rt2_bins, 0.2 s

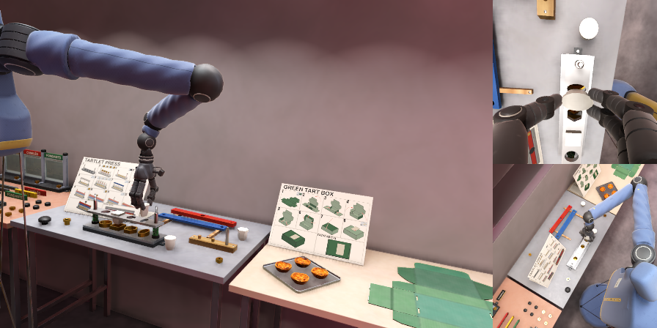R 448 -462 965, -1 0 -100, -99 16 1, 41, tips 0 -32 176, 15 32 178, -15 31 178. Base. Camera -900 -1172 1419, 96 20 -17, 22 -97 7

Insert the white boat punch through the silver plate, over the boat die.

0 128 128 121 127 127 128 212 128 128 128 128 128 128 128 128 128 128 128 128
